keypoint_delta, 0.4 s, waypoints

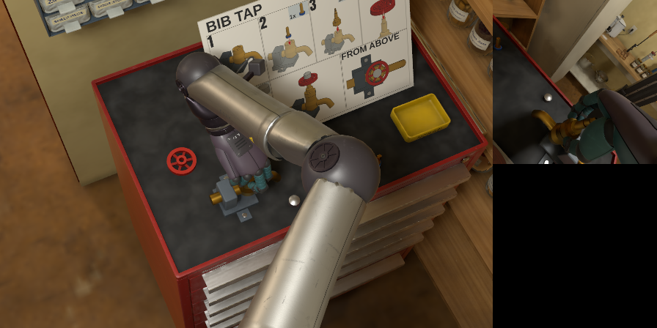R 47 1207 557, 0 100 0, 65 0 -76, 26, tips 15 26 124, 24 68 125, 6 67 125, -10 42 57, -22 41 51. Base. Camera 1300, 3 90 43, 100 -4 0

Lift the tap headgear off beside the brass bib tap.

R501499501498501464500501534t502519494i499490497m499491496r499501499l500500500 B500500500
